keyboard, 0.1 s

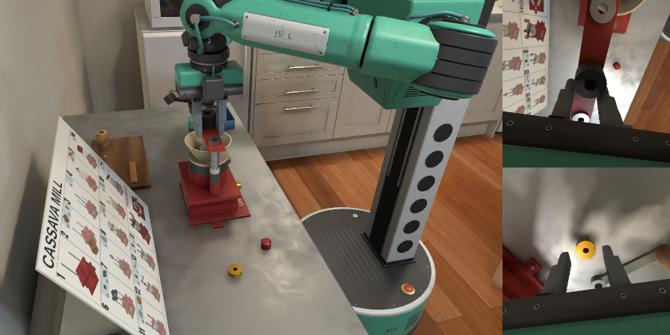R -113 616 1022, -1 100 1, 9 -1 100, 43. L -61 368 687, 0 100 0, 96 0 29, 30. Camera 655, 3 55 84, 100 -5 0

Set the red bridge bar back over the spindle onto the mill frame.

L> a1 r6 w18 x30
